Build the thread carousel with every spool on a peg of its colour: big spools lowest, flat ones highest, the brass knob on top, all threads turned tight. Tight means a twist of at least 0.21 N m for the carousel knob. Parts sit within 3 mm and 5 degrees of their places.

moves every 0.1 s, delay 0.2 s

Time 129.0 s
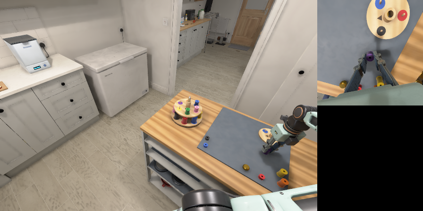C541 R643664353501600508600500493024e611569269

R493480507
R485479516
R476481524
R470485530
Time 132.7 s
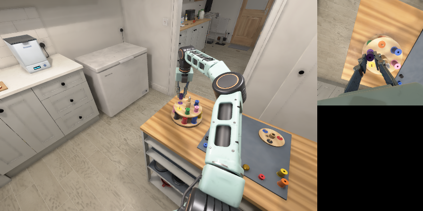C541 R535635435501600509600500493024e555565344

R500518499
R499517500
R500513501
R500507500
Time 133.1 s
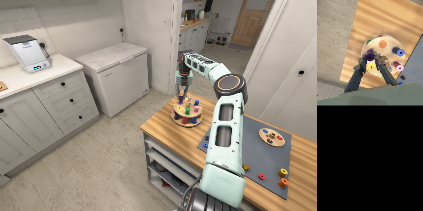C541 R534642434501600509600500493024e557568344

hold
R499500499
hold
hold
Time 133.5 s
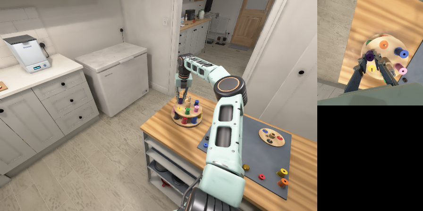C541 R534645435501600509600500493024e557568344

hold
R500501500500500500516
hold
hold
hold
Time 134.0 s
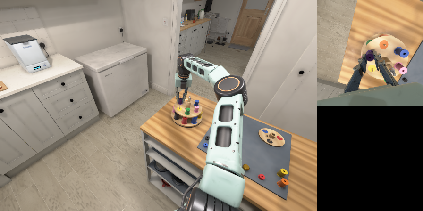C541 R534645434501600509600500493028e557568344

hold
hold
R500495500
R500488500
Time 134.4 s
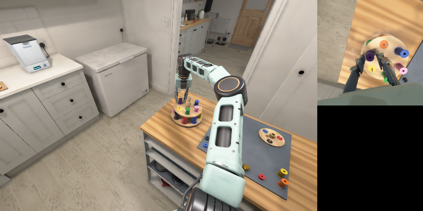C541 R534645434501600509600500493040e557568344

R502478500
R505469500
R516471502500501500500
R532482505
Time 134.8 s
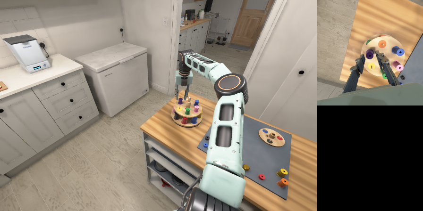C541 R535636434501600509600500493040e557565343

R544495503499502500500
R550504497499503500500
R548508487499503500500
R544509477499502500500
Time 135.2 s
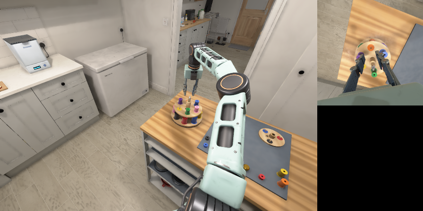C541 R553632435501600508600500490040e560566342

R539509469499502500500
R535508463499503500500
R533507459499504500500
R532508458499504500500
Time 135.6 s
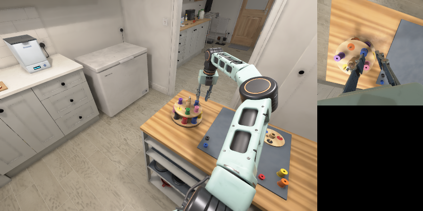C541 R570636422501600507599500487040e577562330

R530507459499504501500
R530507459499504501500
R530508458498504500500
R531508457498504500500
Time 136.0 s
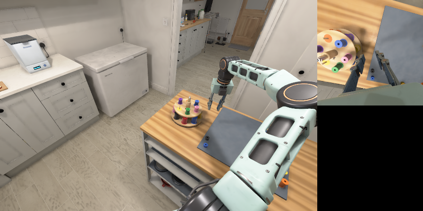C541 R584639404501600506598500480040e590556313

R531508459498504501500
R530508459498504501500
R530508459498504500500
R530507459498503500500
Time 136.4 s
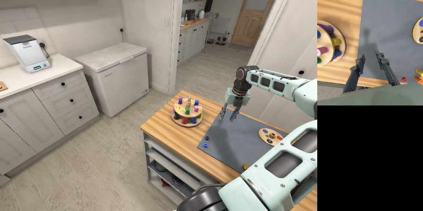C541 R598643385501600504597500474040e598553297

R532508457499503501500
R531508458499504501500
R531507458498504500500
R530507459498504500500
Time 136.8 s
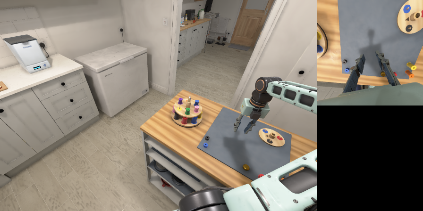C541 R612646367501600503595500469040e602552281

R530508459499503500500
R531508459499503500500
R531508458499503501500
R530508459499503501500
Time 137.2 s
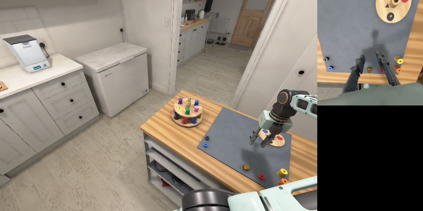C541 R625650348501600502593500464040e604552267

R530508459499503500500
R529507461499502500500
R525506467499502500500
R517504477
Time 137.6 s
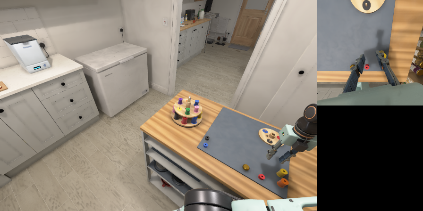C541 R639653330500600501592501461040e605554254

R509502487
hold
hold
hold
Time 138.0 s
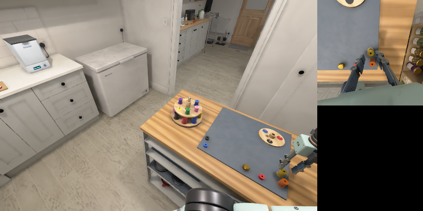C541 R644654324500600501591500459040e605555250

hold
R500504500
R501510500
R501517500
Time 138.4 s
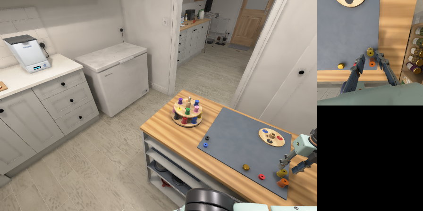C541 R644655324500600500591500460040e605555251

R501521500
R500517500
R500512500500500500480
R500506500
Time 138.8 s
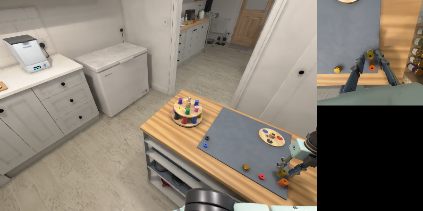C541 R644663324500600500591500459040e607559251

R500503500
R500501500
hold
hold
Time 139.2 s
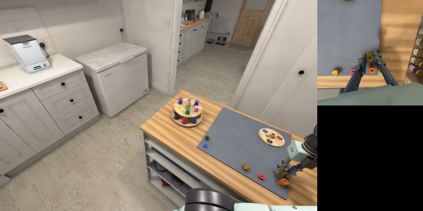C541 R644664324500600500591500459025e607560252

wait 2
R499494501
R497488502
R488484510
R478484520
R469486528
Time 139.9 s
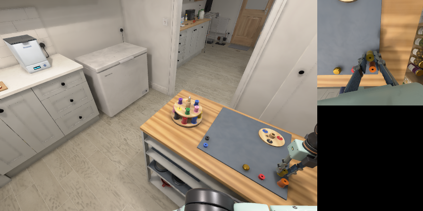C541 R643661324500600500591500459025e606557252

R462487532
R460488534
R459488535e496492523
R460488535e496493524
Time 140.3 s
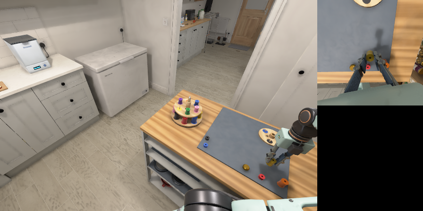C541 R628655337500600500591500459025e604551261

R459488535e495493527
R459489536500500500500
R460489535
R459488535
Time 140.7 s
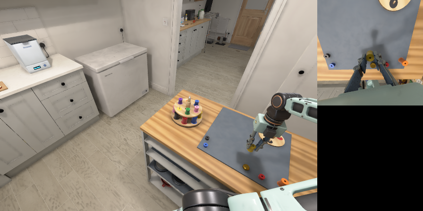C541 R610649353500600500591500460025e601547273

R459488535
R459488536
R459489536
R459489535501500500500
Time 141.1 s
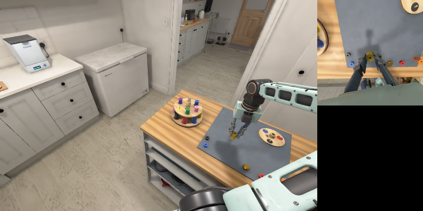C541 R592644368500600499591500460025e597545288

R459489535
R459488535
R460489535
R459489536
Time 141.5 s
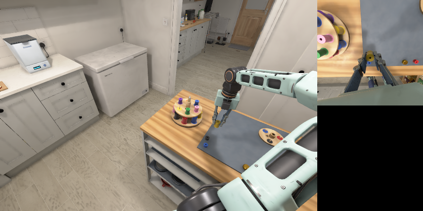C541 R574639384500600500591500460025e589545303

R459489535
R459488535
R459488535
R459490535
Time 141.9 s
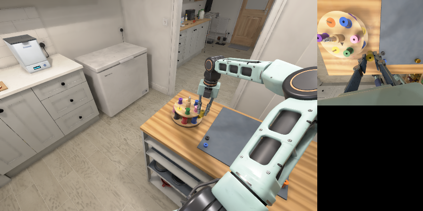C541 R555634399500600499591500460025e579547319

R460492534
R464498532
R471506525
R483512515
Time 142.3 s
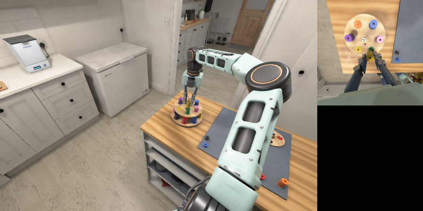C541 R537630414500600499591500460025e564553334

R495515506
R500510501
hold
hold
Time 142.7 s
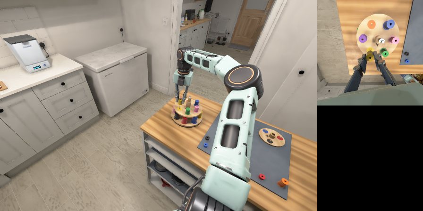C541 R531635420500600499591500460025e561557338

hold
R500500500
R500502500
R500506499
R500512499
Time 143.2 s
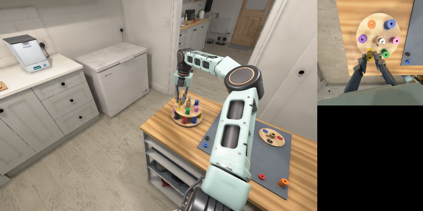C541 R531635420500600500591500460025e561557338

R501517500
R501518501
R500515500
R499509499
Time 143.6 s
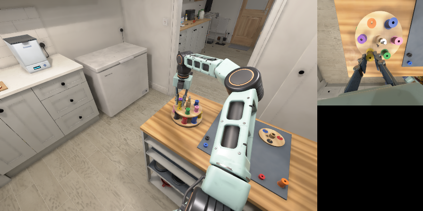C541 R531641420500600500591500460025e562559339

R500503500
hold
hold
hold
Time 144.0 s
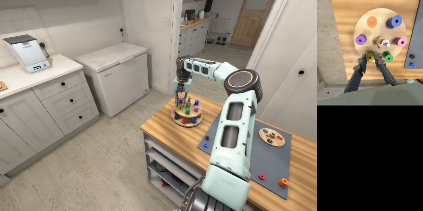C541 R531644420500600500591500460025e562560339

R500500500500500500516
hold
hold
hold
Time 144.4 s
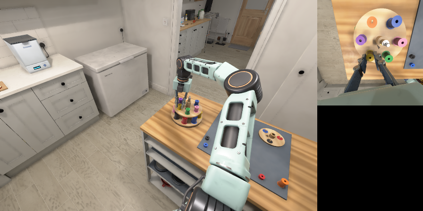C541 R531644420500600500591500460032e562560339

R500496500
R500489500
R503481497
R508477491
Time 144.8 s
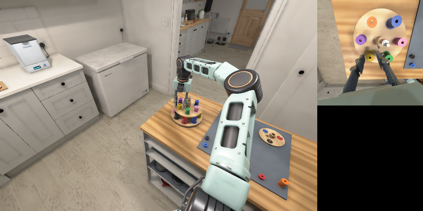C541 R531643420500600500591500460041e562559338

R516481483
R525489475501500500500
R532498469
R535503465500500499500
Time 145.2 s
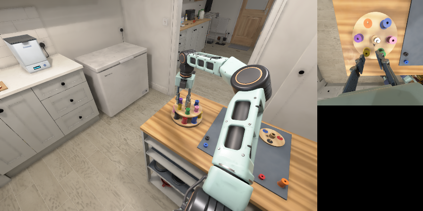C541 R536635414500600500591500460041e569552331

R535506463501500499500
R536506462
R537506463501500500500
R537506463
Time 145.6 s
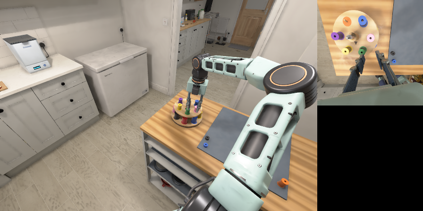C541 R552636399501600503591500460041e581545314

R536506463501500499500
R535506464e518494461
R536506464501500499500
R537507463
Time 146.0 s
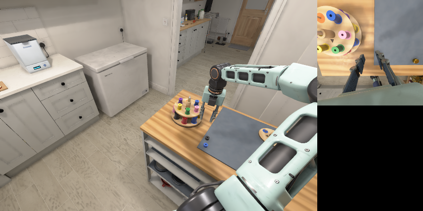C541 R568639382502600506591500460041e590541296

R536506463501500499500
R535506463502500499500
R535506464
R537506463501500499500
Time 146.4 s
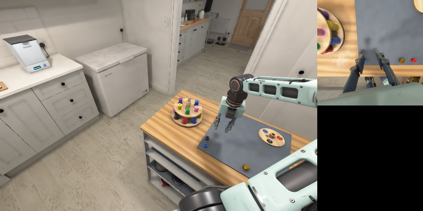C541 R584642366504600508591500460041e594538278

R537507463501500499500
R536506463502500499500e503505460
R536506463e503507460
R536506464501500499500
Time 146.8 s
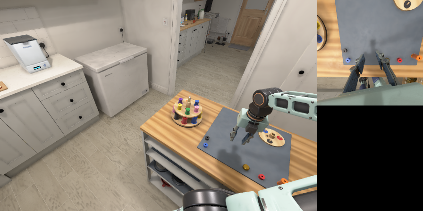C541 R600645350505599511592500460041e596539260

R536507463501500499500
R536506462501500499500
R536506463501501499500
R536507464501501499500
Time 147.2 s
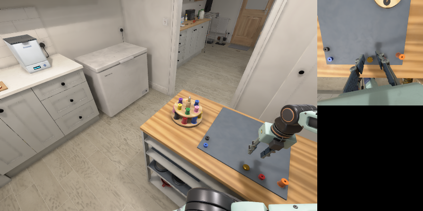C541 R616647334506599514592500460041e596542244

R534507466501500499500
R532508467e499516475
R524509475e501514483
R514510486500500500500e502509492
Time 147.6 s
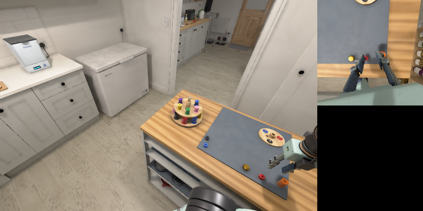C541 R632650318507599516591500460041e595548231

R506508495
hold
hold
hold
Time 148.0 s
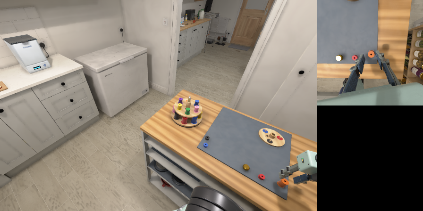C541 R637654312507598516591501460041e596551229

hold
R500504500
R500510500
R500517500
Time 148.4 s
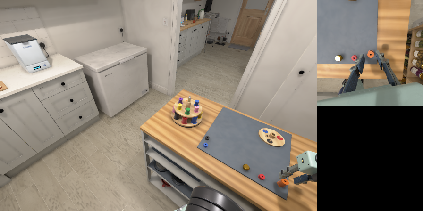C541 R637654312507599516591500460041e596551229

R501522500
R500519500
R500512500500500499480
R500507500
